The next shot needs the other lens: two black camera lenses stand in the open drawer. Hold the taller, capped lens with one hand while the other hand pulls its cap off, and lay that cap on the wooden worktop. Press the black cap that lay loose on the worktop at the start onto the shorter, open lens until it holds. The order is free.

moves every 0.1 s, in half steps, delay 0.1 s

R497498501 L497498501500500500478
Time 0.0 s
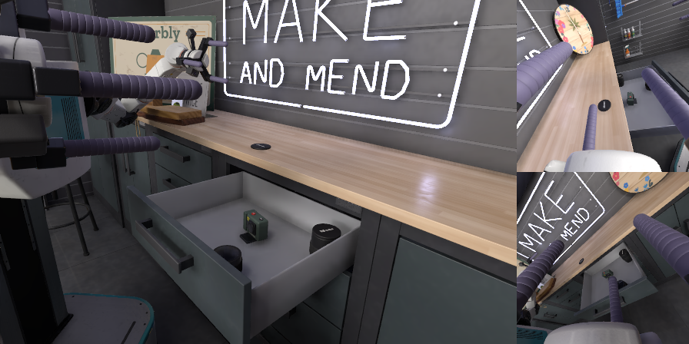C519 R480509331578507562563491423116e338537286 L470503508568507427426506433116e353556582

L503504499504500502500
L510514494507500504500
L519526490512498507500
L526536489518498510500
L535546485524498511500
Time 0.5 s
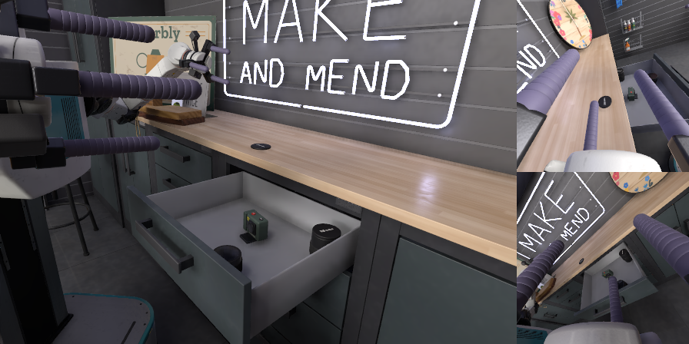C519 R480509331578507562563491423116e338537286 L474508506567517428426509433094e356550584

L546556482529496514500
L550562479532496517500
L549564481533494518500
L549564481534494516500
L547564480534496516500
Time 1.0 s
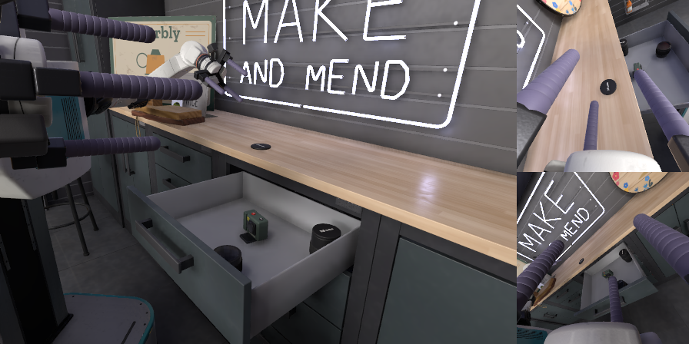C519 R480509331578507562563491423116e338537286 L490527500564550442426519435094e371533588

L546564482533496518500
L548562483532494517500
L548560483533494515500
L545560484533496515500
L539550487529496514500
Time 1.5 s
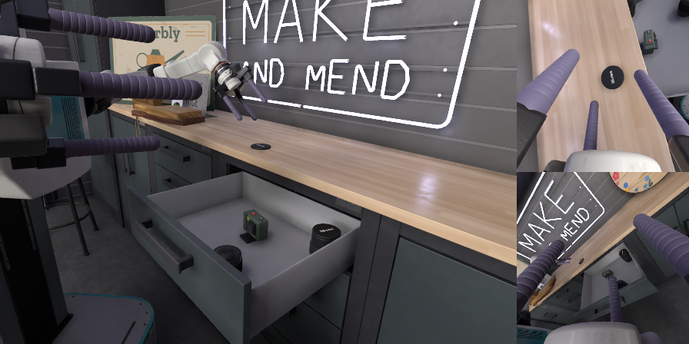C519 R480509331578507562563491423116e337537286 L502544495556573461425525439094e394516584

L530538491521496511500
L520526493516498509500
L514520496513498505500
L508510498508498502500
hold
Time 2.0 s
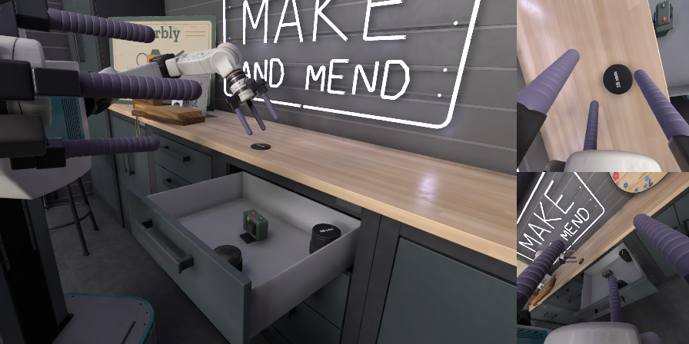C519 R480509331578507562563491423116e337537286 L509551493551582474424529441094e406508578

L499500502
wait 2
L497498501
hold
L496496503
L496496503
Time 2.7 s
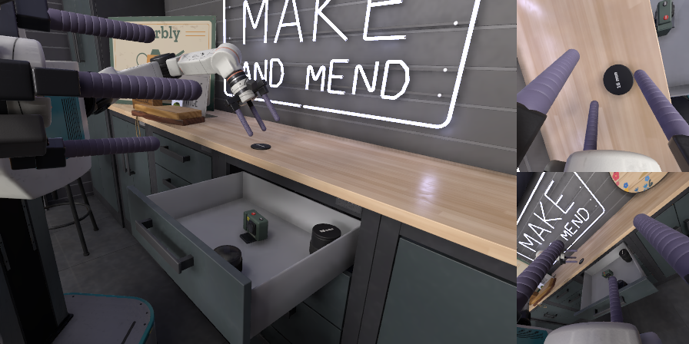C519 R480509331578507562563491423116e337537286 L509551493551582474425529441094e406508578

hold
hold
L500516496
L506532489
L508540489
L507538490e516512495
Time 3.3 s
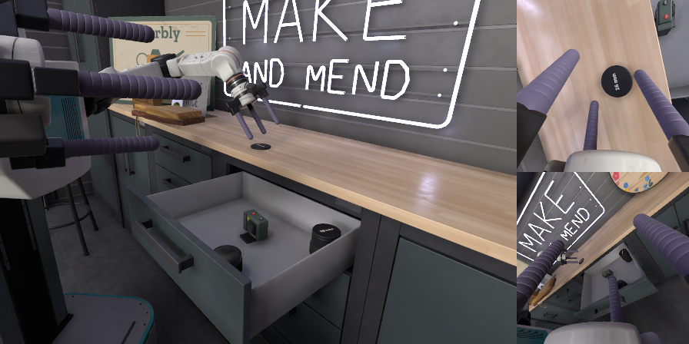C519 R480509331578507562563491423116e337537286 L510557491551582474424529441094e408508578

L506532494
L503524499
L500512500
L497504501
hold
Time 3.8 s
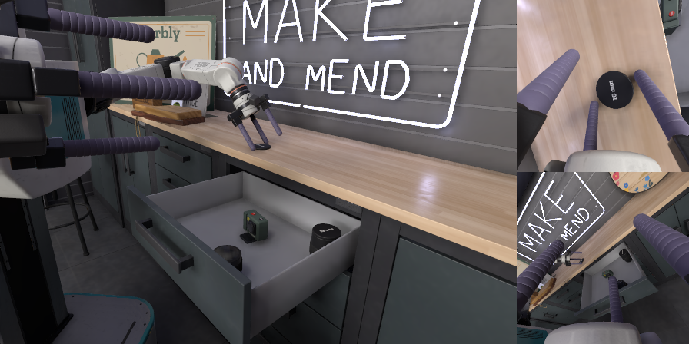C519 R479509331578507562563491423116e337537286 L511562490552582474425529441094e410510577

hold
L497504501500500500490
L497504501500500500490
L497504501500500500490
L500502500500500500483
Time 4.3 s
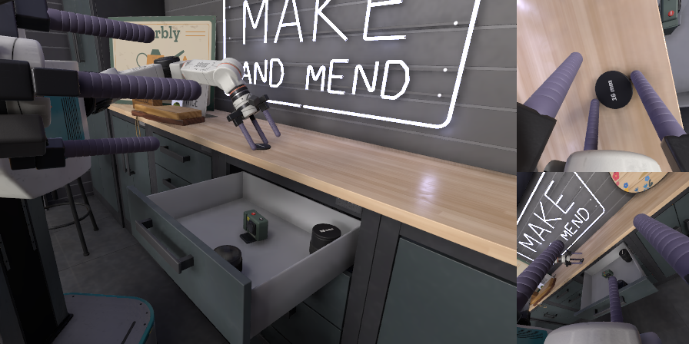C519 R480509331578507562563491423116e337537286 L511563490551582474425529441079e409510577

hold
L499500502
hold
hold
L497474494500502500500
L492450482
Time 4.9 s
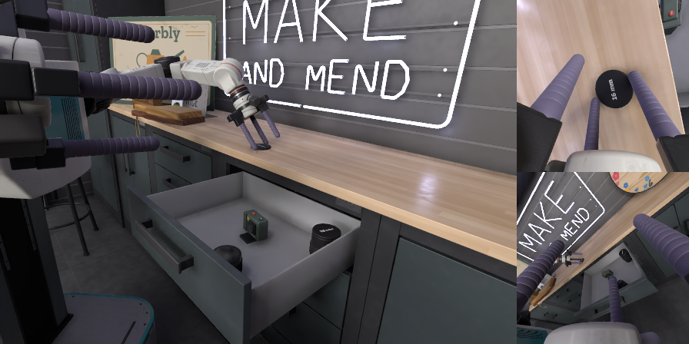C519 R480509331578507562563491423116e337537286 L511561489551582474424529442077e410510577

L479454450500506500500
L469472419500510500500
L465482406500512500500
L464488403500514500500
L462490402498514499500
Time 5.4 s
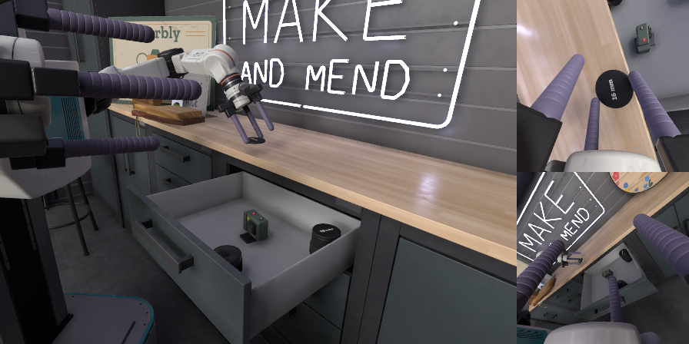C519 R480509331578507562563491423116e337537286 L502553465548582469418529450077e418502570

L462488402498512499500
L461490404498512499500
L463494405498514499500e548482449
L465506406500514500500e552490446
L468520408499514502500e552494442
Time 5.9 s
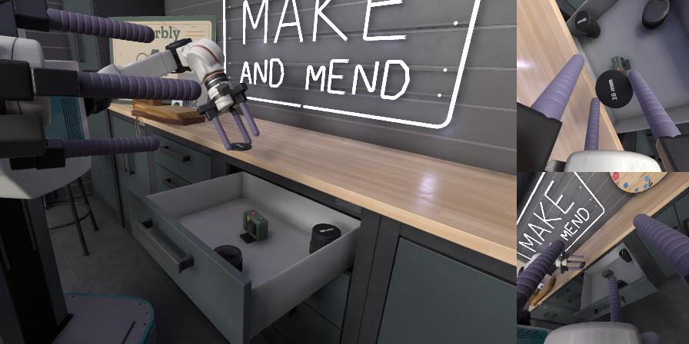C519 R480509331578507562563491423116e337537286 L493553441545582464414529459077e432495556

L473540412497514501500
L476552419498514499500
L478564427498514499500
L481568430498512499500
L481570430498512499500
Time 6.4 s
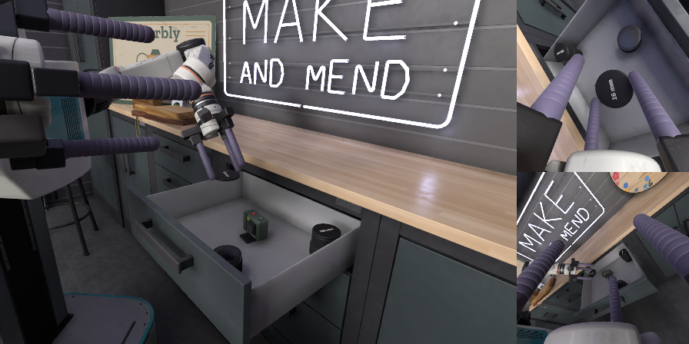C519 R480509331578507562563491423116e337537286 L487570416539582458409529471077e445497539

L481570430498512499500
L483568436498512499500
L485560444498512499500
L489544458498508499500
L492530473498506499500
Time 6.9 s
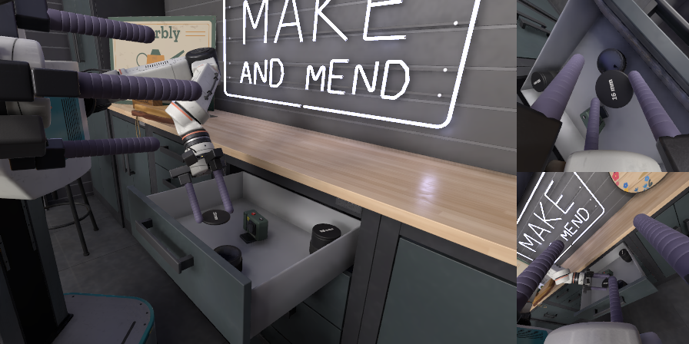C519 R480509331578507562563491423116e337537286 L483585400535582455406528480077e455505524

L495514488
hold
hold
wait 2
L501498503
hold
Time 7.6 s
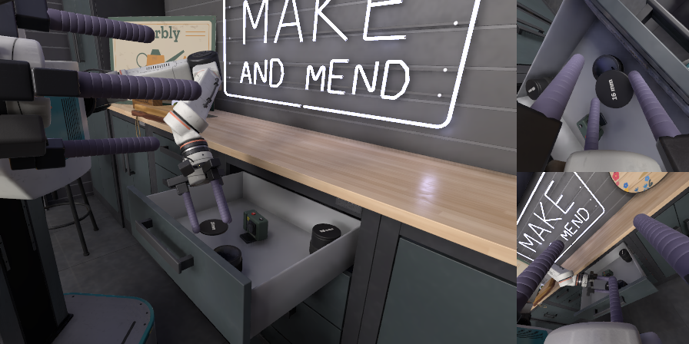C519 R480509331578507562563491423116e337537286 L483587399534582454406528481077e456507522

hold
hold
L511508488
L526520473
L533530464
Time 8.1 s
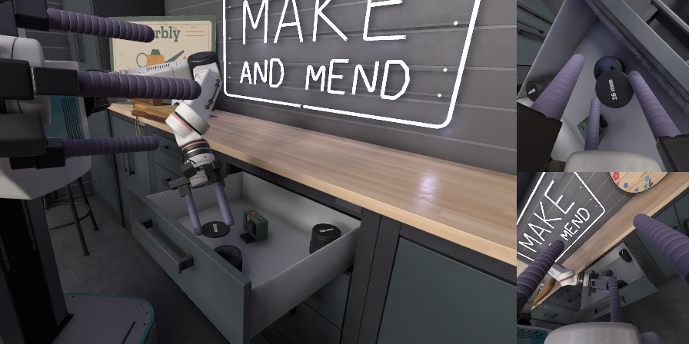C519 R480509331578507562563491423116e337537286 L487591395534582454406528481077e457509519

L533532464
L521530477
L508528493
L502524501
L499520502
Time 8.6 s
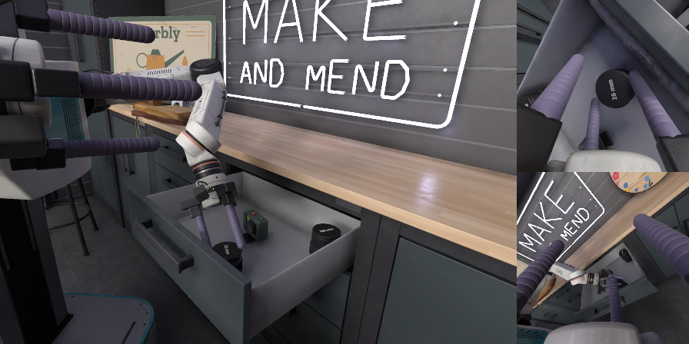C519 R479509331578507562563491423116e337537286 L491598390534582453406529481077e459514512

L498520504
L498522504
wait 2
L498512504
L498502504
L499492502
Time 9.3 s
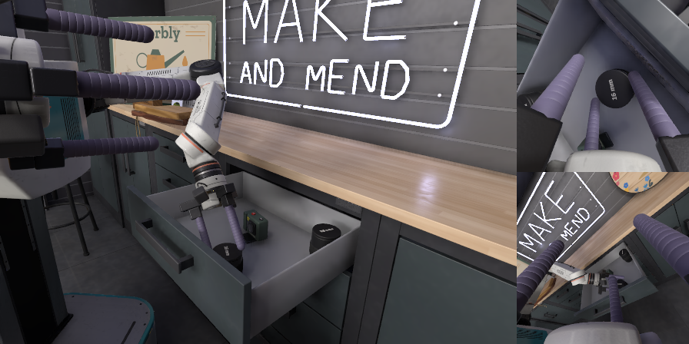C519 R480510331578507562563491423116e337537286 L491598390534582454406529481077e459514512

L499484502
L496482503
hold
hold
hold
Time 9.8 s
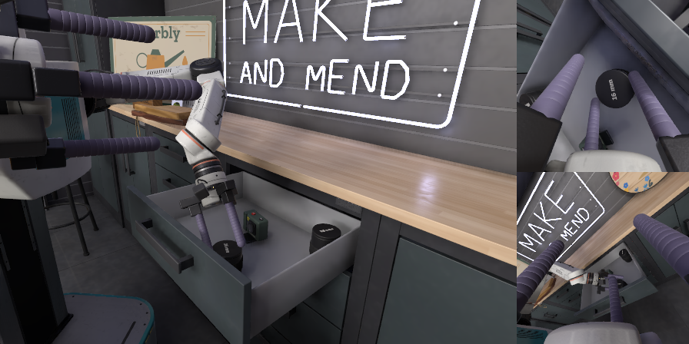C519 R480509331578507562563491423116e337537286 L491596390534582454406529481077e459513513

L499506502
L499514502
hold
hold
hold
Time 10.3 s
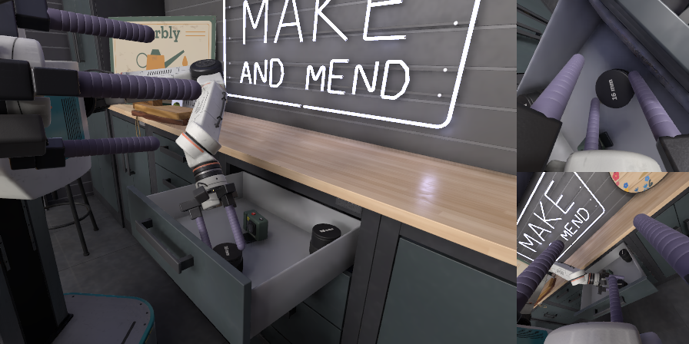C519 R480509331578507562563491423116e337537286 L491598390534582454406529481077e459514512

L499502502500500500513
hold
hold
L497498501
L498484504501500498500
L501462510502500496500
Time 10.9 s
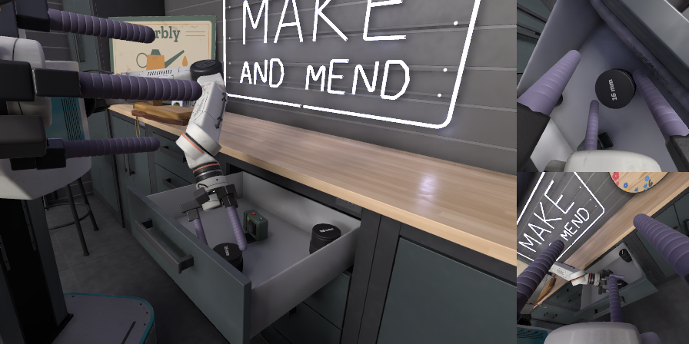C519 R480509331578507562563491423116e337537286 L491598390534582454406529481090e459513512

L518452517505502491500
L543456521511506481500e494470503
L562464525513508475500
L568468526516510475500
L566476525517510473500
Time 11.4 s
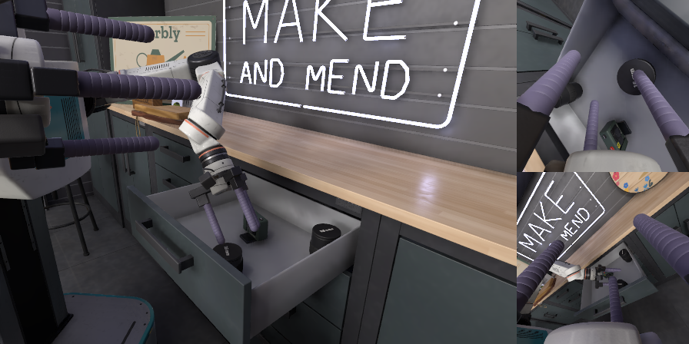C519 R480509331578507562563491423116e337537286 L502588395545579459411544489090e457504513

L562484525515508472500
L558494527515508472500
L556504531515508472500
L551514532514508471500
L547526535514508471500
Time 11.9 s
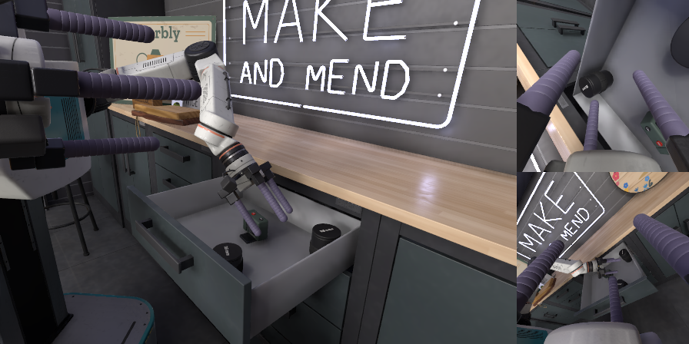C519 R480509331578507562563491423116e337537286 L519586402561571466425567505090e457501511

L543534535514510474500
L538538534514508474500
L533536532512506477500
L523528524510506482500
L513516514506504489500
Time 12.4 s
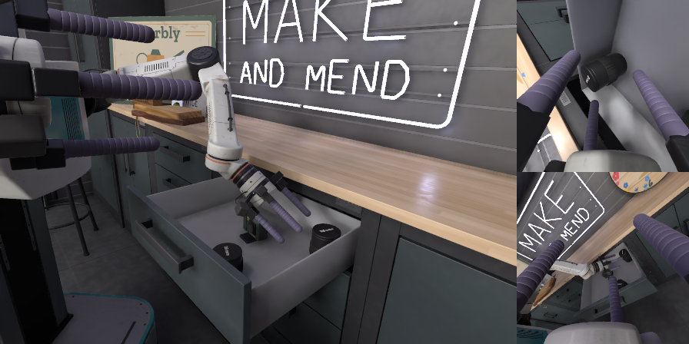C519 R480509331578507562563491423116e337537286 L530596411574560469444580520090e458507511

L505506507
hold
hold
L499498502498500499508
hold
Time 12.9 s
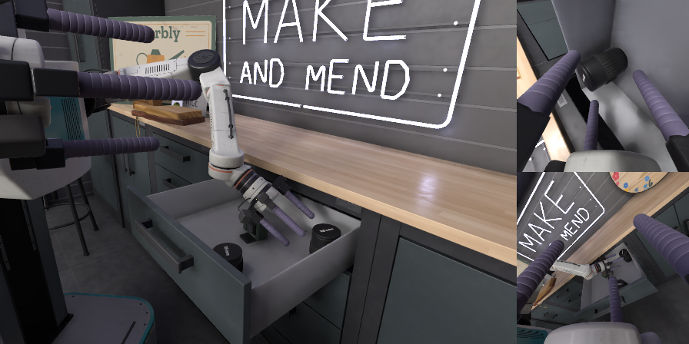C519 R480509331578507562563491423116e337537286 L532598412576558469447582522091e459508511

hold
hold
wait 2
L513506500
L532516499
L540524497
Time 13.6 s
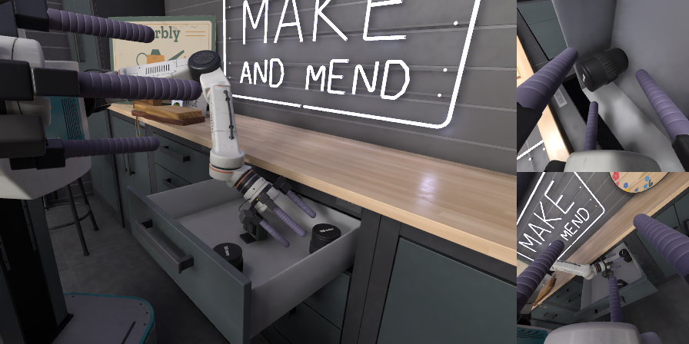C519 R479509331578507562563491423116e337537286 L535600412576557469447582521098e459510510

L540524497501500498500
L532522495
L523518495500500500500
L511510497
hold
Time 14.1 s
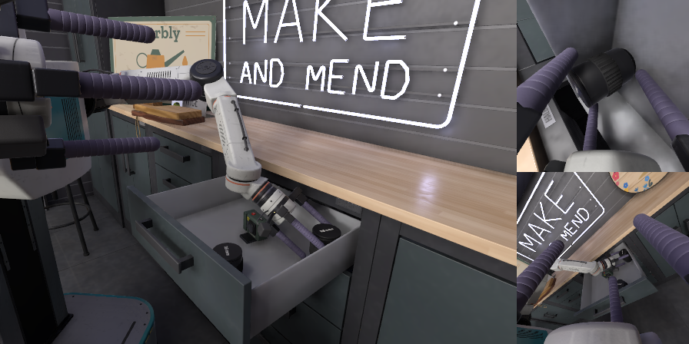C519 R480509331578507562563491423116e337537286 L544606410576558469447582522098e461516506

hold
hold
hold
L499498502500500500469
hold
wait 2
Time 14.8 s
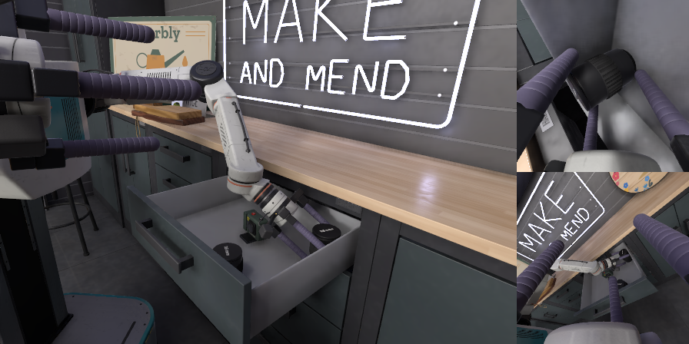C519 R480509331578507562563491423116e337537286 L544606410576558469447582522080e461516506

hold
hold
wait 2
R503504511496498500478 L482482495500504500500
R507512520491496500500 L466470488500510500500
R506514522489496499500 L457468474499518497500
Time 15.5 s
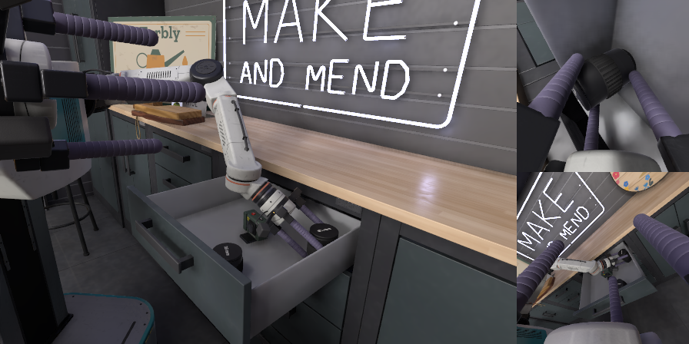C519 R481511333577510564564488424104e339537286 L539602408574558465448581525081e460513507

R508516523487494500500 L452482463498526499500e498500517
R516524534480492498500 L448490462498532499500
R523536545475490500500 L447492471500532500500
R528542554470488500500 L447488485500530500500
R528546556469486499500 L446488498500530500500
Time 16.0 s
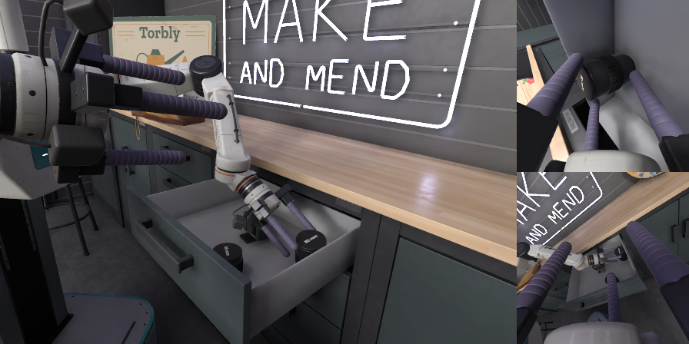C519 R486520343571522567570474434094e348532284 L526599400563558448456582537081e459511513

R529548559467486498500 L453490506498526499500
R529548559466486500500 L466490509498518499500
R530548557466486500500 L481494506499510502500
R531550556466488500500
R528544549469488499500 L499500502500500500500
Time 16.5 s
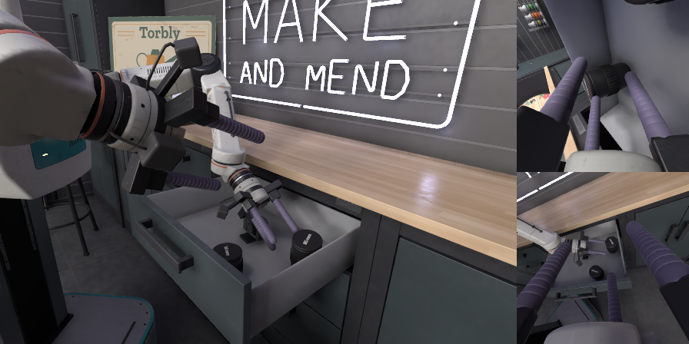C519 R496534359562543566578455456094e366526282 L519598401554557439462582543067e457510520

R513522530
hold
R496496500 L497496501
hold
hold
